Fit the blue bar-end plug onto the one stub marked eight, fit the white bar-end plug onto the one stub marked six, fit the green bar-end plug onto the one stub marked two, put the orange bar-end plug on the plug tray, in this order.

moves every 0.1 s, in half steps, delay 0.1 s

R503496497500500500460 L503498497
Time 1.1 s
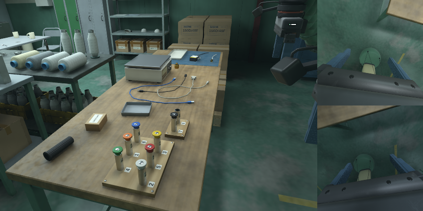C527 R590552414500600500528500596110e675550490 L557558308500600500528500596110e560542188

R493498497500500500460e491494498
R480500497500500500460e485480496
R457502496500500500460e477466494
R431504496500500500463e462448490
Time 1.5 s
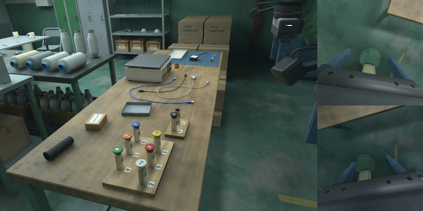C527 R587552414500600500528500596076e674548490 L557558308500600500528500596110e560542188

R413506494e451440481 Le498508506
R400510494e439438474
R393512496502500504500e433452469
R393514496e424484464 L503498497
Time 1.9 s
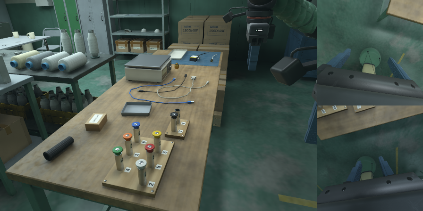C527 R566555413501600500528500596050e665534486 L557558308500600500528500596110e560542189

R391516495501500506500e417504459
R393520496501500508500e423508459
R393526496504500508500
R393522496504500508500
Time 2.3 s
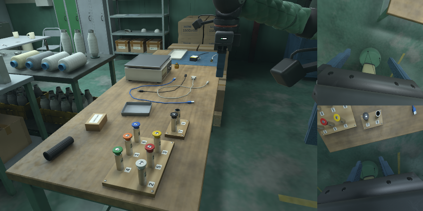C527 R543560413497600501529500596050e651532479 L557558308500600500528500596110e560542189

R393526496502500510500
R394528495502500510500e424516447
R394532495502500510500e429512445
R397534497504500511500
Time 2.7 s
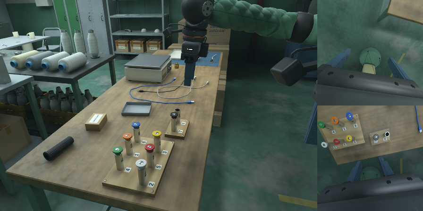C527 R518566412492600502529500596050e636534469 L557558307500600500528500596110e560542188

R399538498502500510500
R400540497502500510500
R403548496504500508500
R406552496502498507500
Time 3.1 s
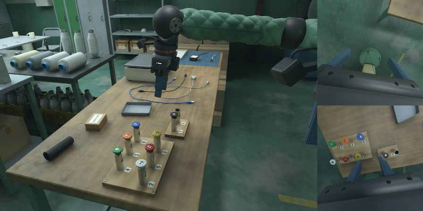C527 R496575412486599504529500596050e622537458 L557558307500600500528500596110e560542188

R414556495501500506500
R424562498
R443554498502500504500
R463544498
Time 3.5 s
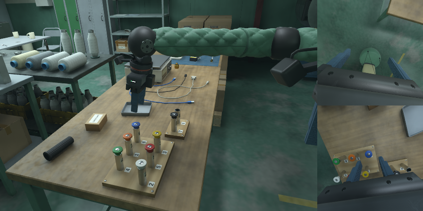C527 R477588412485599505529500596050e610542444 L557558307500600500528500596110e560542188

R482528501
R494514501
R500504500
hold
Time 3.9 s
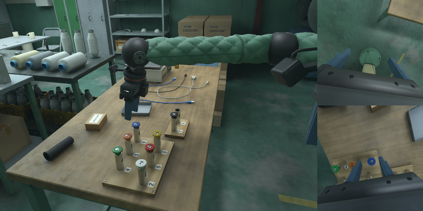C527 R473594412483598505529500596050e606546439 L557558307500600500528500596110e560542188

hold
hold
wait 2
R507494503
hold
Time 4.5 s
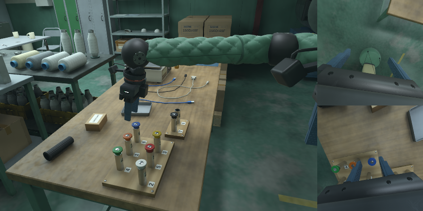C527 R473594412483598505528500596050e606546438 L557558307500600500528500596110e560542188

hold
hold
hold
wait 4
R510508500500500500494
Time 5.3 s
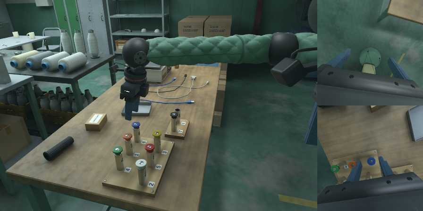C527 R473594412483598505529500596050e606546439 L557558307500600500528500596110e560542188

R514520498
R514536498
R511546499
R508540499
